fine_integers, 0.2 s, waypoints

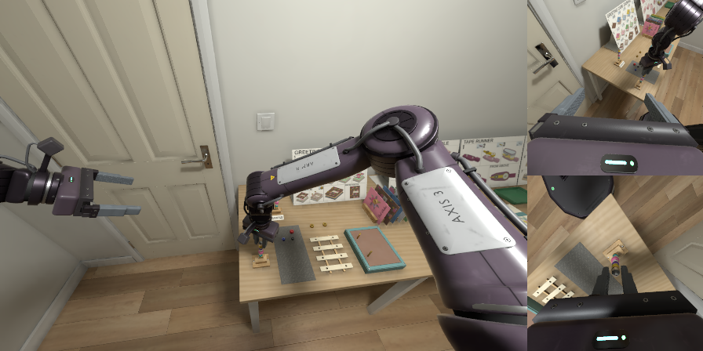R 476 -48 150, 0 0 -100, 58 82 0, 21. L 497 278 419, 39 -68 -62, -88 -47 -5, 110. Base. Camera 141 -9 735, 77 -11 -63, -14 -99 0
47622,-4760,15029,-9470,-29929,-37,2089,49696,27763,41878,21349,-13210,10675,11000,0,0,0

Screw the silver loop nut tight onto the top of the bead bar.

47610,-4803,15033,-9507,-29916,-24,0,49710,27716,41893,21353,-13223,10688,11000,7,-9,0
